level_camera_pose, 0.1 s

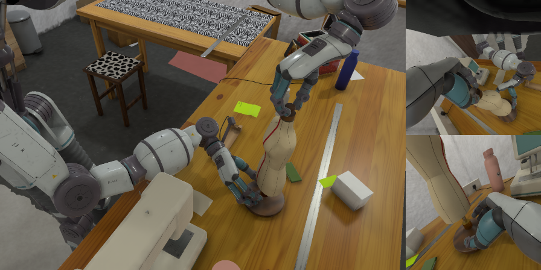R 191 787 560, 81 52 -28, -22 -17 -96, 64, tips 22 16 154, 30 100 154, 5 101 155. L 216 436 548, 1 100 -7, 92 1 38, 16, tips 22 -39 153, 34 -75 154, 9 -76 154. Base. Camera 1602, 2 70 71, 100 -3 0
R548697390581552472478483404064t500500500i500500500m500500500 L554609387501600493592501538016t500500500i500500500m500500500 B500500500

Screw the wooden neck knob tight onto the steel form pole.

R548699390580553472478482404068t486495499m499497500 L554609386499600496600501493001t501483495i498509497m499507497
